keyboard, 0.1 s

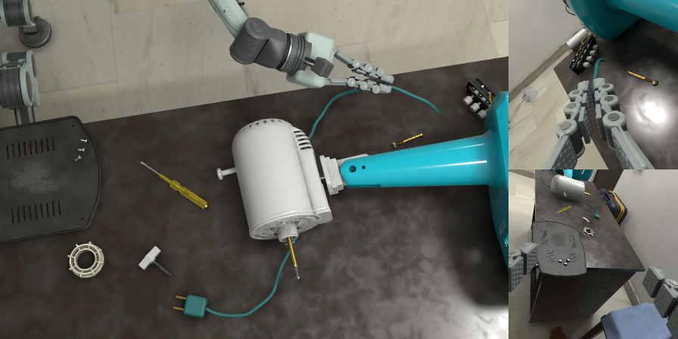R -849 1013 459, 91 31 -26, -20 -21 -96, 116. L 169 1224 570, 90 43 -11, -26 31 -91, 4. Camera 1976, -4 95 32, 100 4 0

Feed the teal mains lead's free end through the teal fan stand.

L> d6 f14 w4 k4 q4 j1 x4
